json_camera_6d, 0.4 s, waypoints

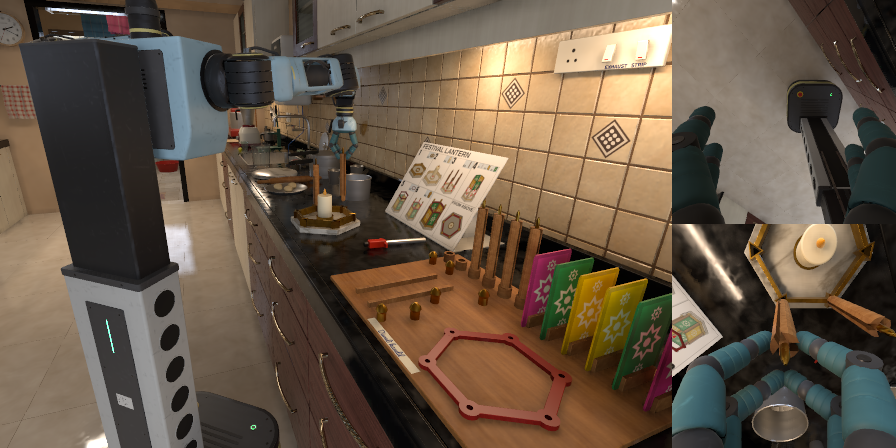R 28 -246 1299, -1 94 33, -99 -6 14, 16, tips 19 -16 130, 19 16 131, -19 6 127, -19 -6 126. L -530 -353 1196, 0 95 32, 94 11 -32, 112, tips 19 66 131, 19 -66 131, -19 -66 131, -19 66 131. Base. Camera 415, 1 -95 -32
{"right": {"position": [0.028, -0.246, 1.299], "rotation": [-0.157, 0.323, -0.933, -0.988, -0.062, 0.145], "gripper": 0.016, "thumb": [0.019, -0.016, 0.130], "index": [0.019, 0.016, 0.131], "middle": [-0.019, 0.006, 0.127], "ring": [-0.019, -0.006, 0.126]}, "left": {"position": [-0.530, -0.353, 1.196], "rotation": [0.335, -0.301, 0.893, 0.942, 0.112, -0.316], "gripper": 0.112, "thumb": [0.019, 0.066, 0.131], "index": [0.019, -0.066, 0.131], "middle": [-0.019, -0.066, 0.131], "ring": [-0.019, 0.066, 0.131]}, "base": [0.000, 0.000, 0.000]}

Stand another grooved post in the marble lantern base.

{"right": {"position": [0.030, -0.217, 1.309], "rotation": [-0.121, 0.326, -0.938, -0.992, -0.066, 0.105], "gripper": 0.001, "thumb": [0.019, -0.002, 0.125], "index": [0.019, -0.006, 0.121], "middle": [-0.019, -0.003, 0.121], "ring": [-0.019, 0.003, 0.121]}, "left": {"position": [-0.530, -0.353, 1.196], "rotation": [0.335, -0.303, 0.892, 0.942, 0.112, -0.315], "gripper": 0.112, "thumb": [0.019, 0.066, 0.131], "index": [0.019, -0.066, 0.131], "middle": [-0.019, -0.066, 0.131], "ring": [-0.019, 0.066, 0.131]}, "base": [0.000, 0.000, 0.000]}
